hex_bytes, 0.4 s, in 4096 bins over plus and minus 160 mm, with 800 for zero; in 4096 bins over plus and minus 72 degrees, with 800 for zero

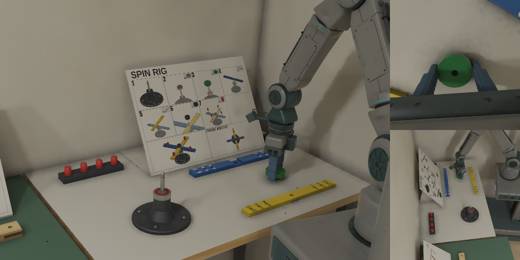R 256 621 1283, 0 100 1, 42 0 91, 55. Camera 641, 2 37 93, 100 -5 0

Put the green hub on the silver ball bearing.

8067E777D8008008009A9
